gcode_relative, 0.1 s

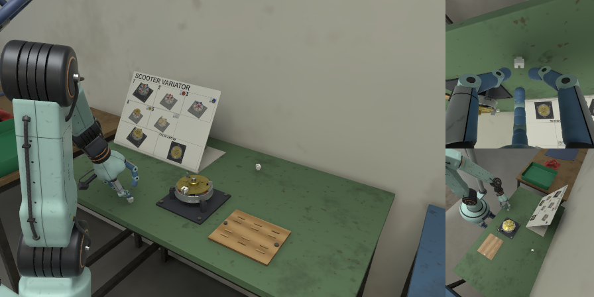R 293 111 893, 41 -13 -90, 69 69 21, 31, tips 0 -24 146, 20 12 147, -20 12 147. Base. Camera -375 -585 1523, 78 43 -47, 49 -87 2

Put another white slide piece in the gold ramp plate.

G91 G1 X0.0 Y0.0 Z0.0 A0.0 B0.0 C0.0 S31.5
